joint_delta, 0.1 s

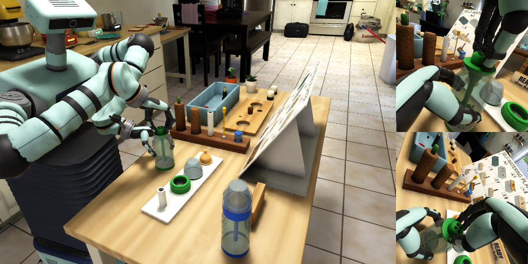R joints 94 66 -48 113 109 -89 55, 539 -108 939, 0 0 -100, 76 65 0, 18, tips 14 25 104, 18 57 105, 3 54 104. L joints 136 12 -109 102 -162 111 -9, 535 -104 862, 74 -45 -51, -52 -85 0, 53, tips 13 -7 105, 18 -73 105, 4 -73 105. Torso joints 95. Base. Camera 875 -727 1331, -29 81 -51, 95 31 -4

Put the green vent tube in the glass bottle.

R502499499498502498500501t500499500i501501500m500501500 L499501500500500499500485t504453482i499532493m500517497 B500500500
